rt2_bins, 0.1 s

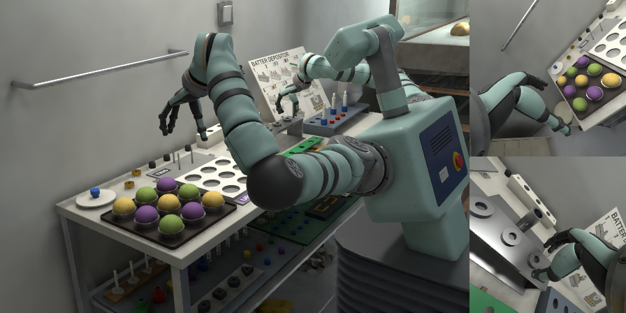R 625 -287 114, 2 -9 -100, 100 0 2, 48, tips 13 9 104, 20 70 105, 6 68 105. L 419 421 272, 0 0 -100, -100 -9 0, 81, tips 13 10 103, 18 -89 104, 3 -90 105. Base. Camera -279 1090 592, 60 -71 -37, -77 -63 -4

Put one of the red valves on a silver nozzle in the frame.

0 125 123 144 129 128 126 118 128 128 128 128 128 128 128 127 128 128 128 128 128 128 128 0 128 128 128 128 128 128 128 128 128 128 128 128
